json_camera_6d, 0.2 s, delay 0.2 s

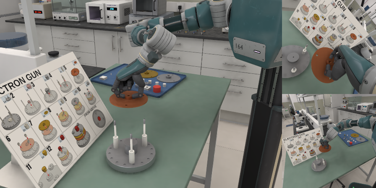R -41 17 893, 2 91 40, -99 -3 10, 10, tips 17 29 107, 18 64 108, 6 45 63, -10 42 56, -22 41 51. Base. Camera 523, -1 -91 -41
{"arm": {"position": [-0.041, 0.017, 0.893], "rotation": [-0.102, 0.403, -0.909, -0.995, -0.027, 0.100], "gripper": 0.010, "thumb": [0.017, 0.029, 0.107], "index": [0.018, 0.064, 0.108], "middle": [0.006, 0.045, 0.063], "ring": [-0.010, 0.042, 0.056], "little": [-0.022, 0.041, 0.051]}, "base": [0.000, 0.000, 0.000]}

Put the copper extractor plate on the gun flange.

{"arm": {"position": [-0.036, 0.043, 0.830], "rotation": [0.045, 0.399, -0.916, -0.999, 0.033, -0.035], "gripper": 0.000, "thumb": [0.019, 0.044, 0.100], "index": [0.020, 0.052, 0.103], "middle": [0.006, 0.044, 0.063], "ring": [-0.011, 0.042, 0.056], "little": [-0.022, 0.042, 0.051]}, "base": [0.000, 0.000, 0.000]}
